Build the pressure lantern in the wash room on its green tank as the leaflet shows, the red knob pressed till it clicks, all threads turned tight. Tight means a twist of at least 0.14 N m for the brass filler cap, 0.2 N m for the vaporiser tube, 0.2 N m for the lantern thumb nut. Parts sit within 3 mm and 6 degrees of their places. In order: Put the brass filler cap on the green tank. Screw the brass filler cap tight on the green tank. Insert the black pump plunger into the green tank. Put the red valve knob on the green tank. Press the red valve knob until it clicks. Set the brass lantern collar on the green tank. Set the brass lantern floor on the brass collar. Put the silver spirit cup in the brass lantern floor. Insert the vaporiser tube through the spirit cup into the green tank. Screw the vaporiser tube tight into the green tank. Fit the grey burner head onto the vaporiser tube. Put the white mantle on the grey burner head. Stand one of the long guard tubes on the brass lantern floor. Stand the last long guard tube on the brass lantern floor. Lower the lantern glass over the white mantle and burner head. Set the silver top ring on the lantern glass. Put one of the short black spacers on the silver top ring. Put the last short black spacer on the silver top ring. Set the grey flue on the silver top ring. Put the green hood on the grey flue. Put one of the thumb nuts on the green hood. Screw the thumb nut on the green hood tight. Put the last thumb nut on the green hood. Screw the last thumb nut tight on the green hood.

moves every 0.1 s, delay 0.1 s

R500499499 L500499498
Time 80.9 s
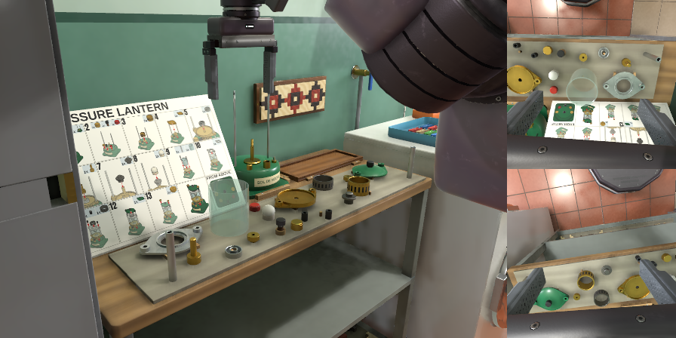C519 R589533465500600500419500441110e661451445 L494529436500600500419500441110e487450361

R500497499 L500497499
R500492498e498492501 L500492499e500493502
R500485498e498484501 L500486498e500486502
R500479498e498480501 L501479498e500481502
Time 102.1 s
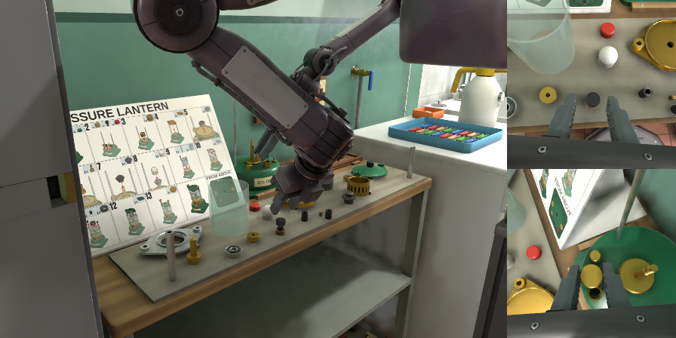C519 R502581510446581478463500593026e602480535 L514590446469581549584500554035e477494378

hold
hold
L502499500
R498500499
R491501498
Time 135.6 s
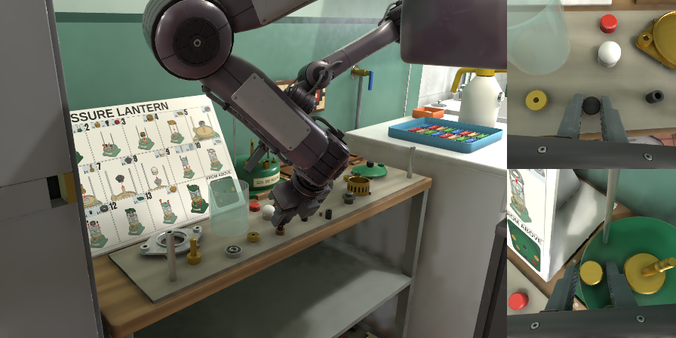C519 R495588509441581501501499600034e599496529 L513599449468581550584500554019e480501377

R500498499500478501500
R500498499500494500500
R500498500500512500500
R500498501500529500500
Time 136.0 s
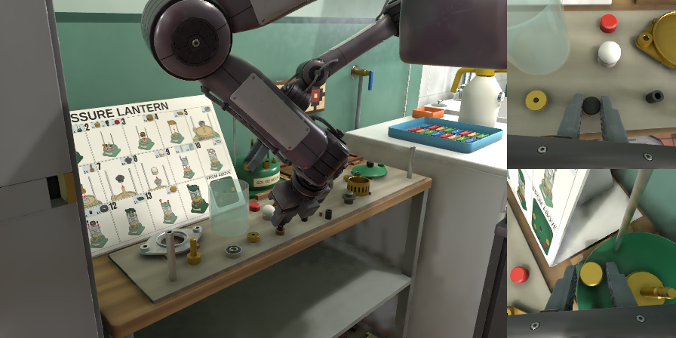C519 R495588509443581487478500598027e599492531 L513599449468581550584500554019e480501377

R501500503500542500500
R502500503500551500500
R502500503500555500500
R502499504499557500500
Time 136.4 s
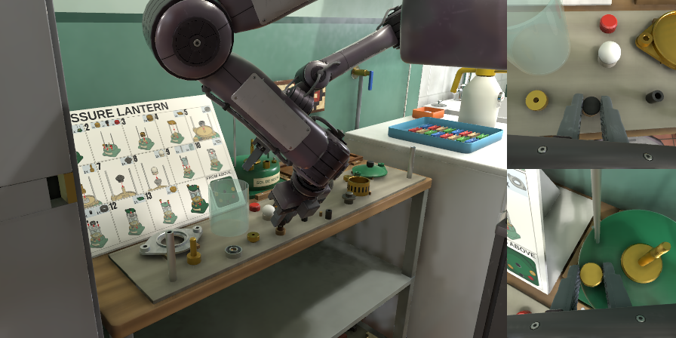C519 R495588509447581525542499591026e597500527 L513599449468581550584500554019e480501377

R502499504499557501500
R503499503500555501500
R505499501500547501500
R505499498500536500510
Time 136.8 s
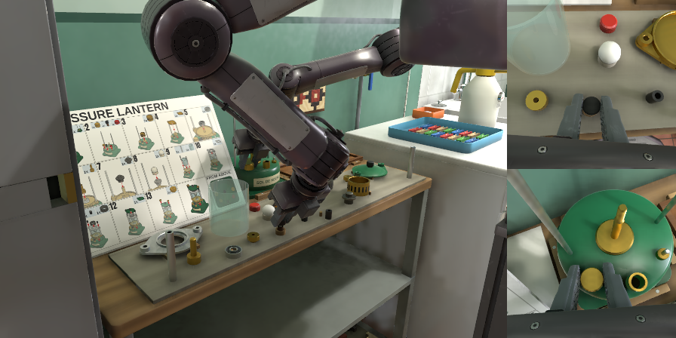C519 R495588511482581556595499531026e585515505 L513599449468581550584500554019e480501377

R504499498500523500508
R503499499500509501500
R501499500500490501500
R500499500500473501500
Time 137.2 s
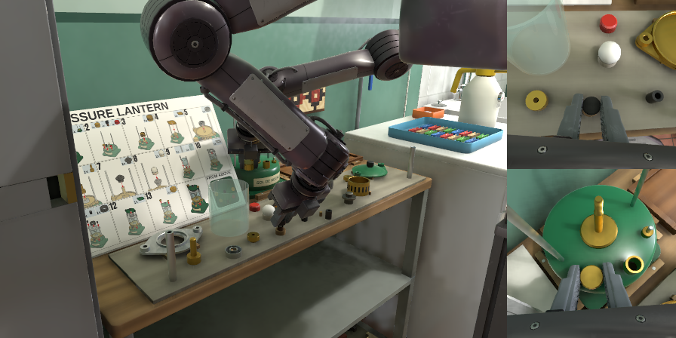C519 R496588511495581559600500509027e579515494 L513599449469581550584500554019e480501377

R499499500500459500500
R499499499500450500500e529477556
R500500498500446500500
R501501497499445500500
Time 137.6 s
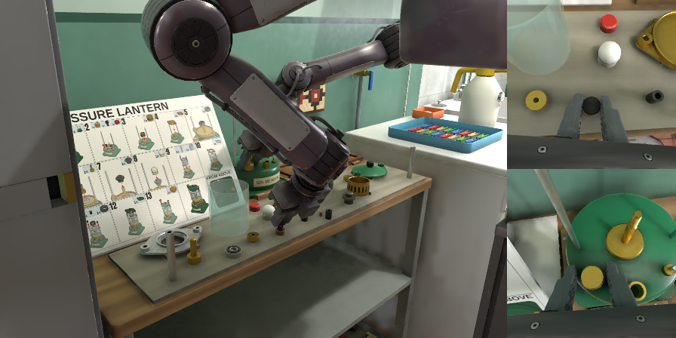C519 R495588510460580544573500568034e589511513 L513599449468581550584500554019e480501377

R501500497499445500500
R500498497500446500500
R499498499500453501500
R499498499499463501481
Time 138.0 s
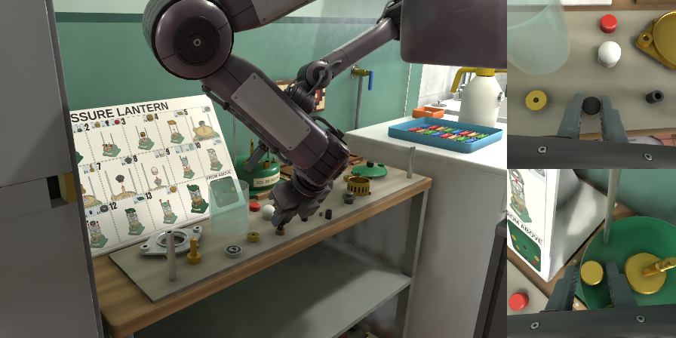C519 R495588509442581506510499599034e598494529 L513599449468581550584500554019e480501377

R500498500499479501500
R501498500500494500500
R501498500500512500500
R501498501500529500500
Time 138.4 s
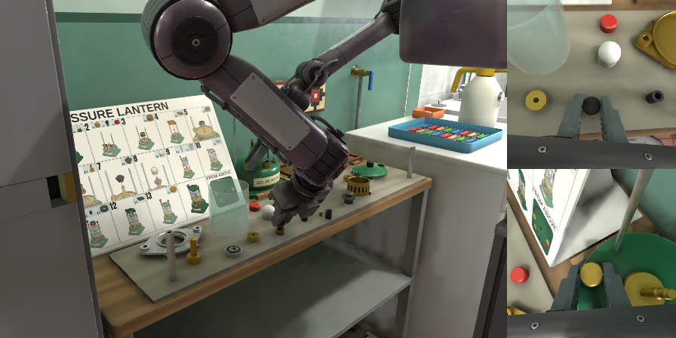C519 R495588509443581487478500597025e597490531 L513599449468581550584500554019e480501377

R501499502500543500500
R501499503500552500500
R501499504500556500500
R501499504500557501500
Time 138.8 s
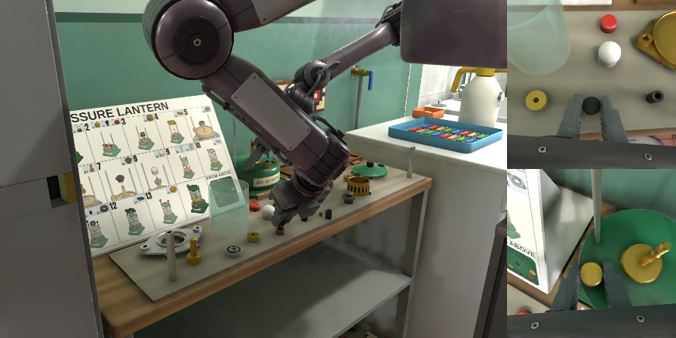C519 R495588509447581525542499591026e596498527 L513599449468581550584500554019e480501377

R502498504500557501500
R504498503500555501500
R505499501500548501500
R505499498500537500510
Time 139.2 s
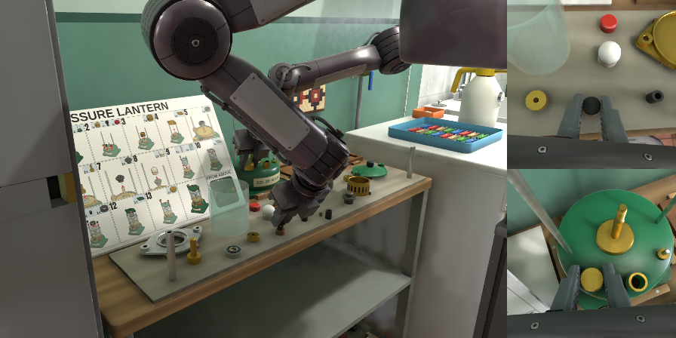C519 R495588511482581557595499531026e584513505 L513599449468581550584500554019e480501377

R504499497500523500508
R503499499500508501500
R501499500500489501500
R500498501500473500500e520502531
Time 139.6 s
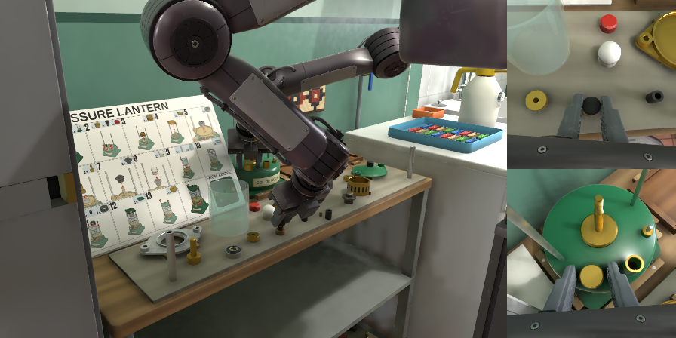C519 R496588511495581559600500509036e578514494 L513599449469581550584500554019e480501377

R499498501500459500500
R499499499500450500500
R500500497500446500500
R501501497499446500500
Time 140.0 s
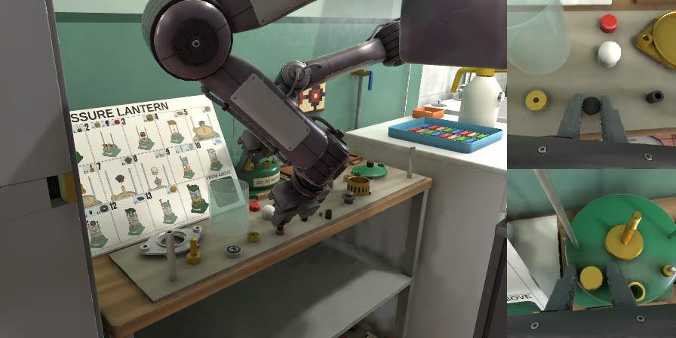C519 R495588510460580544573499568034e589510514 L513599449468581550584500554019e480501377

R501500497499445500500e521464534
R500498497499446500500
R499498498499454501500
R499498499500464501481
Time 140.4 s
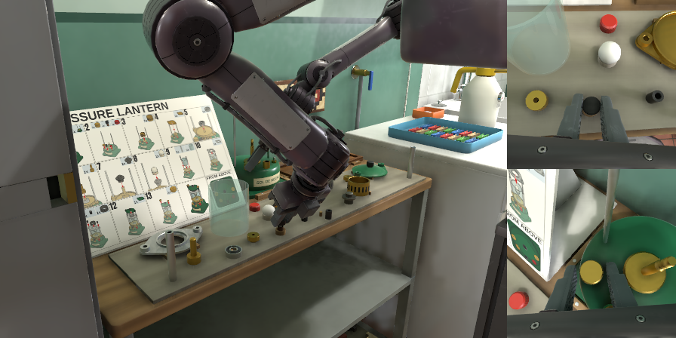C519 R495588509442581501501500600034e597494529 L513599449468581550584500554019e480501377

R500498499500478501500
R500498500500494501500
R500498501500517500500
R500499502500537500500
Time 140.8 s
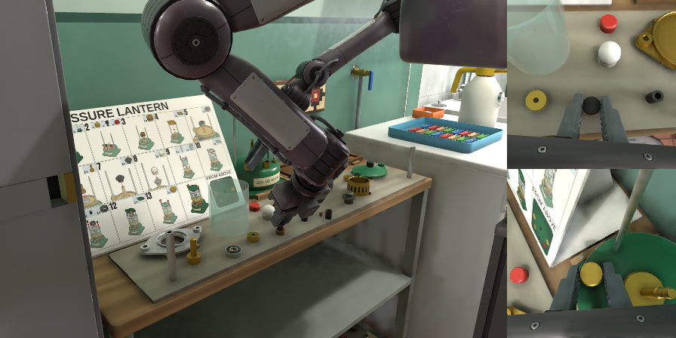C519 R495588509442581488479500598026e597490531 L513599449468581550584500554019e480501377

R501499503500548500500
R502499503500554500500
R501499504500556501500
R501499504499556501500
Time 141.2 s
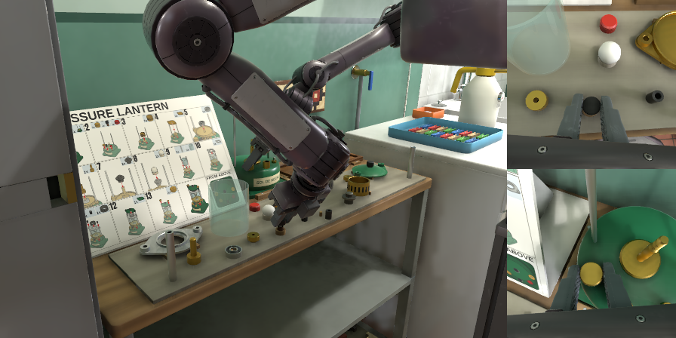C519 R495588510449581530549499587026e595499526 L513599449468581550584500554019e480501377

R502498503500552501500
R504499501500545501500
R505499499500529500500
R504499498500512500500
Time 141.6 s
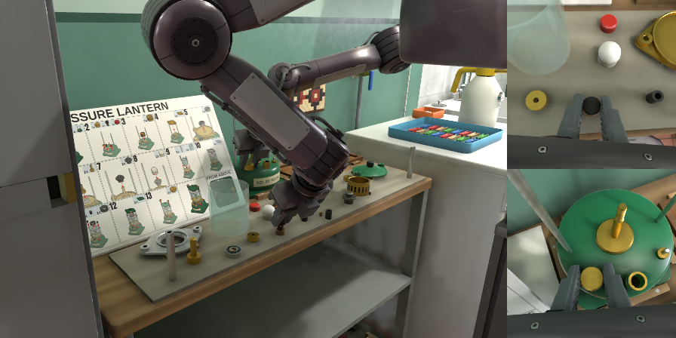C519 R495588511480580556594499535026e584513505 L513599449468581550584500554019e480501377

hold
hold
R503499499499509500500
R503499499499515500500
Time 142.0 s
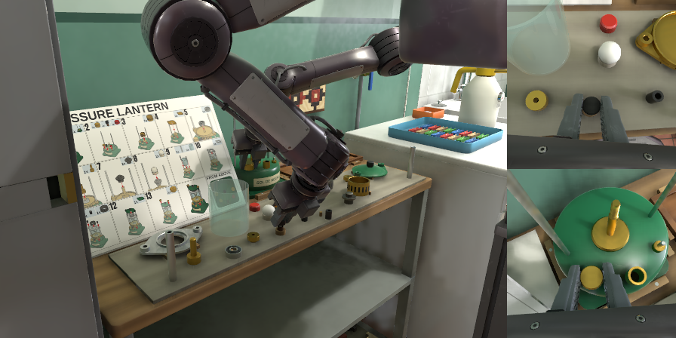C519 R495588511483581557596499529025e583514502 L513599450468581550584500554019e480501377

R503499499500512500500
hold
hold
R503499500500501500510
R503499500500501500509
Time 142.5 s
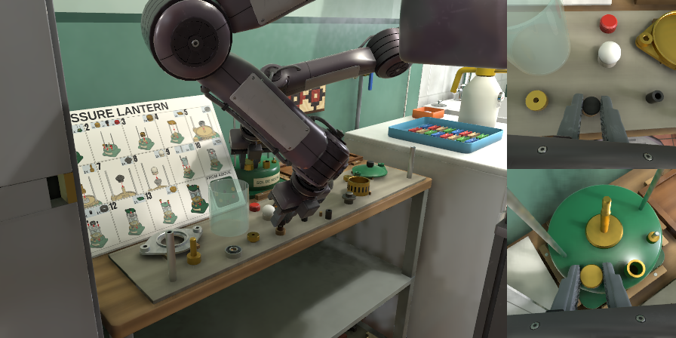C519 R496588511490581558598500518025e580514498 L513599449468581550584500554019e480501377

hold
hold
R501499500500498501500
R498499500500481501500
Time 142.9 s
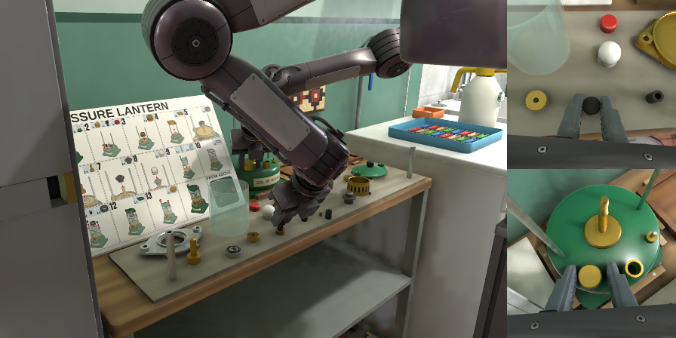C519 R496588511490581558598500518034e580514498 L513599449468581550584500554019e480501377

R498498501501463500500
R500499500500452500500
R501500498499447500500
R502501497499445499500
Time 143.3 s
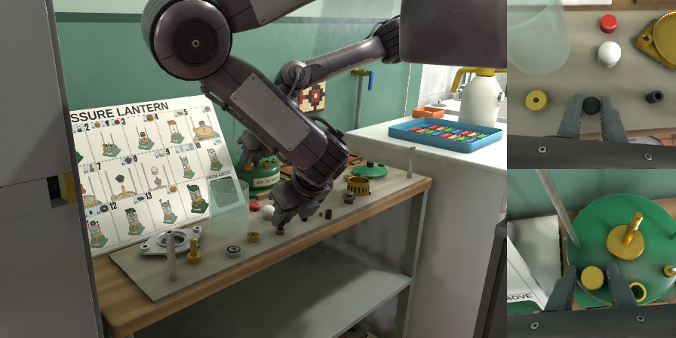C519 R495588510459580543573500569034e588508514 L513599449468581550584500554019e480501377

R501500496500445500500
R500498496500448501500
R501498497499454501481
R501498499499471500500
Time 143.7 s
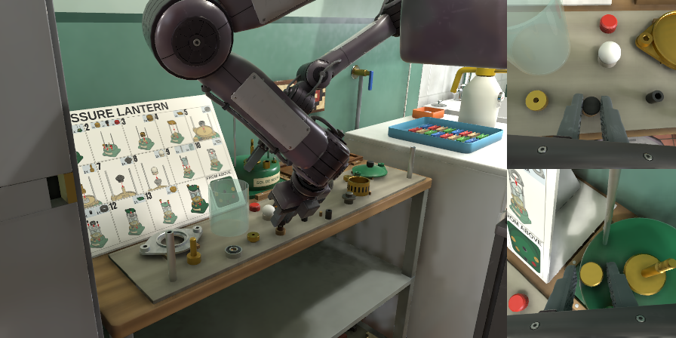C519 R495588509441581502502499600034e596492529 L513599449468581550584500554019e480501377

hold
R500499500500510500500
R501499501500527500500
R501500503500540500500
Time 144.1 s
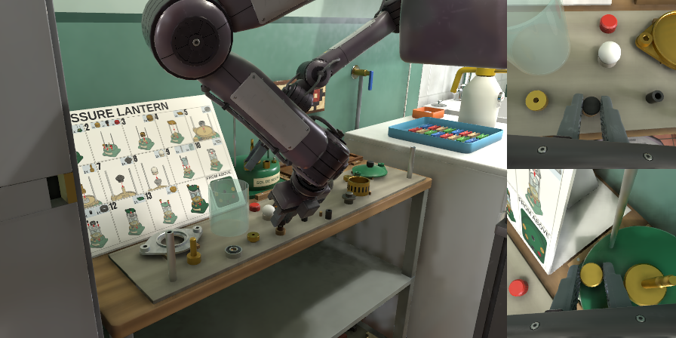C519 R495588509441581499497500600026e597490530 L513599449468581550584500554019e480501377

R501500503500549500500
R502499503500552500500
R502499504500553501500e478542458
R502499504500554501500
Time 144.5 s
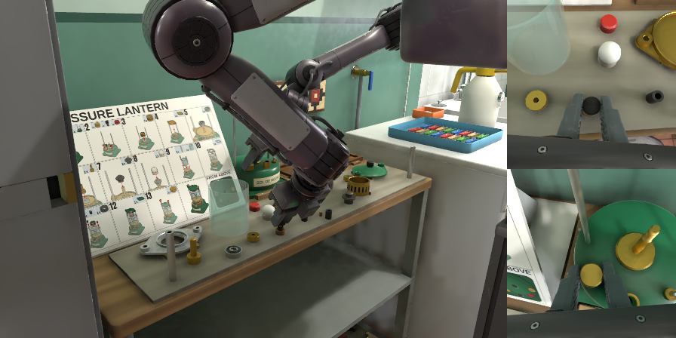C519 R495588510455581538564499577026e591500522 L513599449468581550584500554019e480501377

R504499503500552501500
R505499500500544501500
R505499498499534500500
R504500498499520500500e489502476
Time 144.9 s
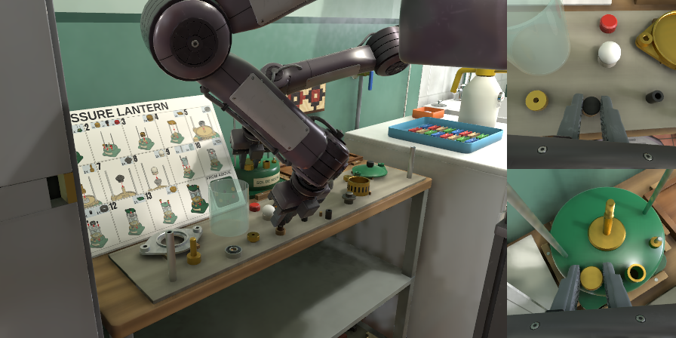C519 R496588511490580559598500518026e580513500 L513599449468581550584500554019e480501377

Re502508491
R502500500500502500500e507510498
Re507509498
R502500500500501500510e507507498
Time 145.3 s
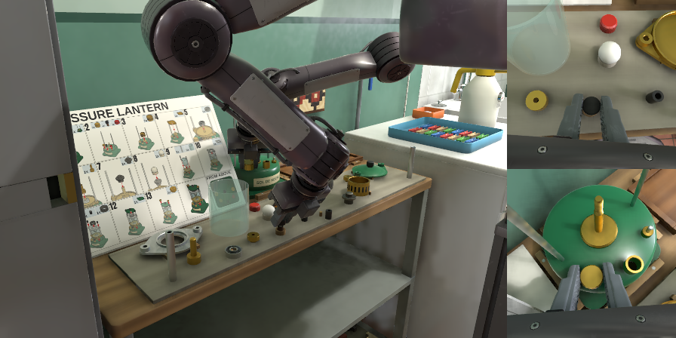C519 R496588511497581559600500506026e580516494 L513599449468581550584500554019e480501377

R503500500500502500508e503504497
hold
R502499500500493500500
R500499500500479500500
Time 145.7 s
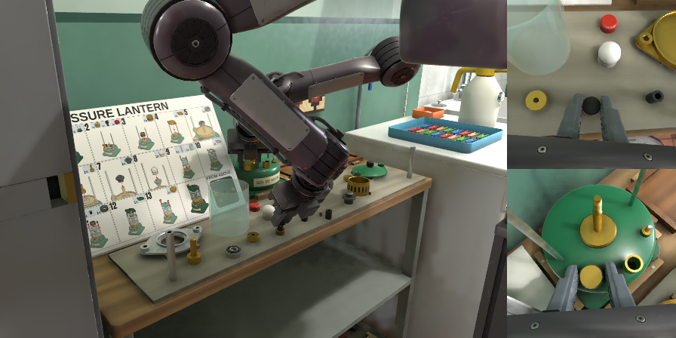C519 R496588511496581559600500507034e582519494 L513599449468581550584500554019e480501377

R499499501500465500500
R499499500500454501500
R499499498499449500500
R500500497499448499500e525469548
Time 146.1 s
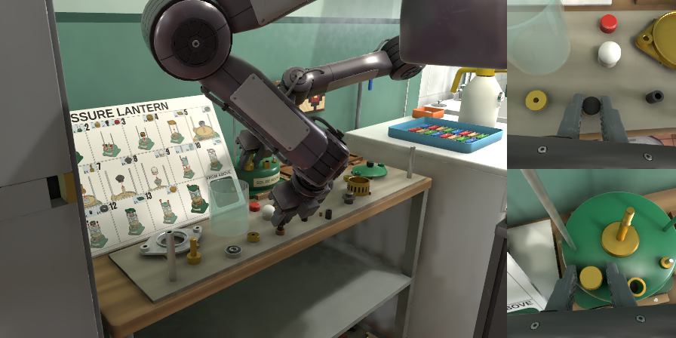C519 R495587511469580551585500552034e592517509 L513599449468581550584500554019e480501377

R500500497500447500500
R500499497500447500500
R500498497499453500500
R500498498499463501481
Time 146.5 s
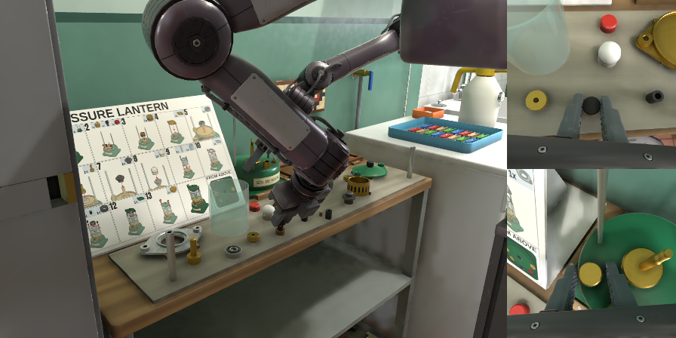C519 R495588509442581509514499599034e602503527 L513599450468581550584500554019e480501377

R501498499499476501500
R501498499500489500500
R501499500500506500500
R501499501500522500500
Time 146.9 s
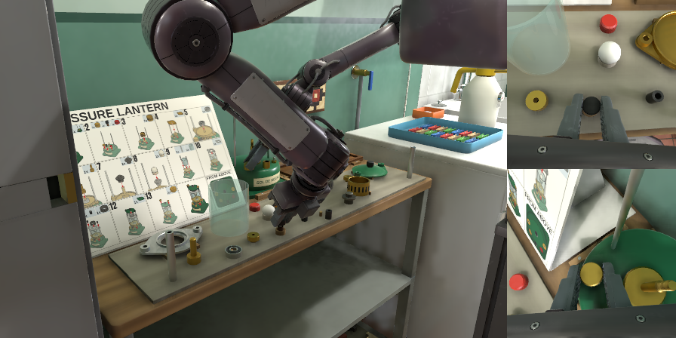C519 R495588509442581492486500599026e602498530 L513599449468581550584500554019e480501377

R501499502500536500500
R501500503500547500500
R501500503500552500500
R502499504499554500500
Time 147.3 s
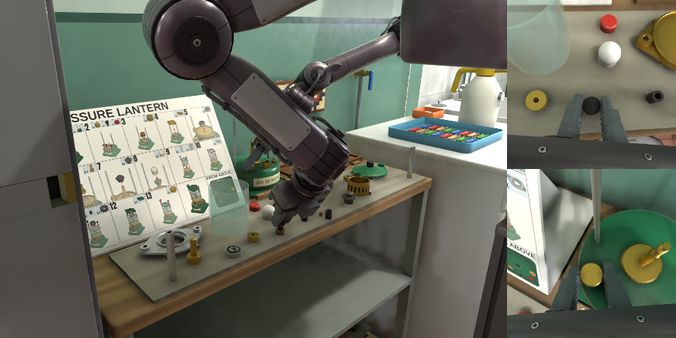C519 R495588510447581526542499591026e601505525 L513599449468581550584500554019e480501377

R503499504499553501500e475534450
R504499503500552501500e471527444
R505499501500547500500
R505500499500538500510
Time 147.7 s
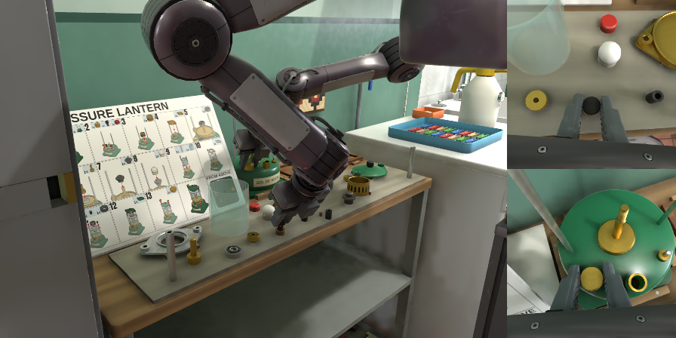C519 R495588511480581556594500534026e590518505 L513599449468581550584500554019e480501377

R504500499500525500508
R503500500500512500500
R502500500500495501500
R501500500500480501500
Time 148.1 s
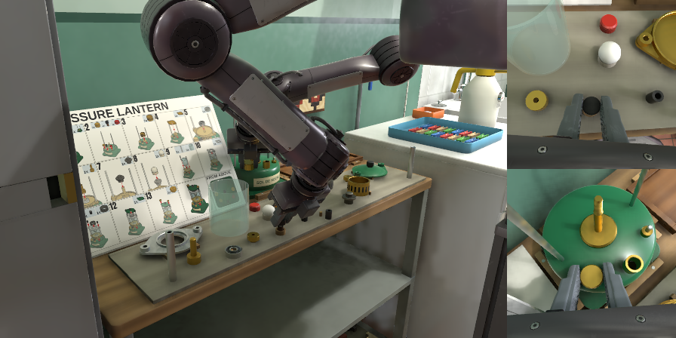C519 R496588511496581559600499507030e581518494 L513599449468581550584500554019e480501377

R499499501500465500500
R498498500500454500500
R499499498499449500500
R500500497499448500500e525468548
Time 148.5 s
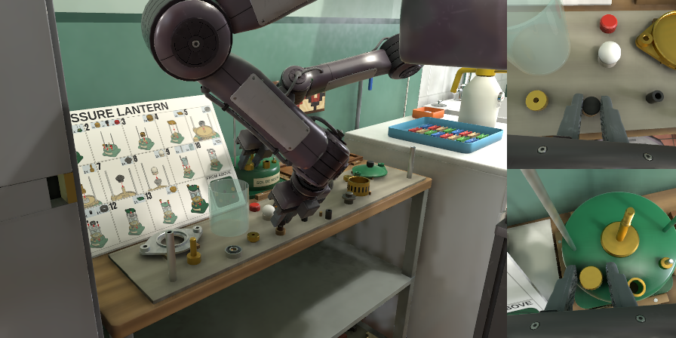C519 R495588511464580548580500560034e591517509 L513599449468581550584500554019e480501377

R500500497500448500500
R500499496500447500500
R500498497499453500500
R500498498499462500481
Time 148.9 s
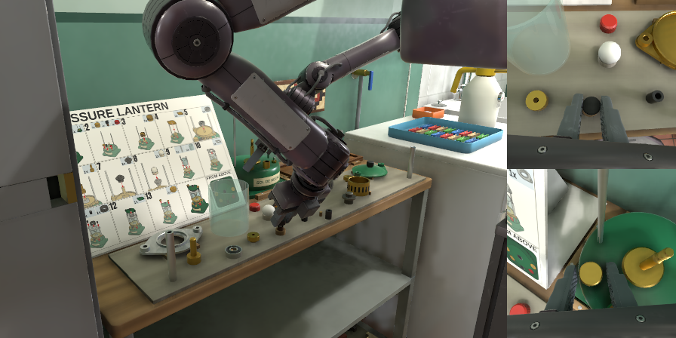C519 R495588509442581509514499599034e601502527 L513599449468581550584500554019e480501377

R500497499500476501500
R501498500500490501500
R501499500500506500500
R501499501500522500500
